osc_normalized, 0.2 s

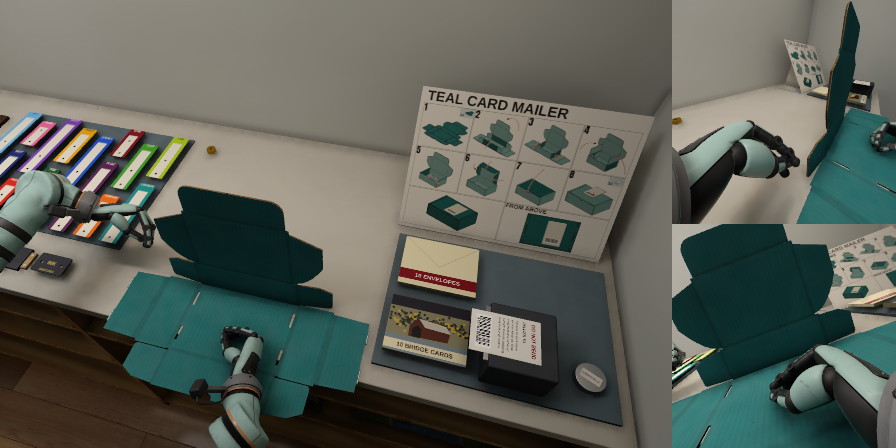R 447 0 857, 42 81 -40, 90 -44 3, 0, tips 13 34 103, 19 42 105, 4 36 101. L 561 220 913, -42 -61 -67, -84 54 3, 0, tips 13 -47 101, 21 -40 104, 3 -38 101. Base. Camera 181 -302 1617, 59 19 -79, 27 -96 -2

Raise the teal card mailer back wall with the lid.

[0.000, 0.000, 0.000, 0.000, 0.000, 0.000, 1.00, 0.000, 0.000, 0.000, 0.000, 0.000, 0.000, 0.000, 0.000, 0.000, 0.000, 0.000, 0.000, 0.000, 0.000, 0.000, 1.00, 0.000, 0.000, 0.000, 0.000, 0.000, 0.000, 0.000, 0.000, 0.000, 0.000, 0.000, 0.000]
